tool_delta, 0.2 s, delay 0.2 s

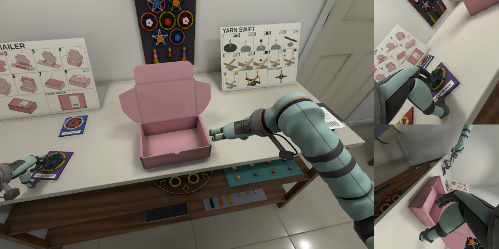R 121 399 333, -1 86 50, -100 0 -2, 70, tips 12 -2 104, 18 81 106, 3 80 105. L -466 521 279, 1 99 11, -4 11 -99, 23, tips 13 -15 90, 14 -64 92, 5 -37 63. Base. Head 0 35. Camera 1318, 0 72 70, 100 0 0

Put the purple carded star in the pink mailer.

R500500500500500500499t500500500i500500500m500500500 L499502520500500500501t500500500i499500500m500500500 B500500500
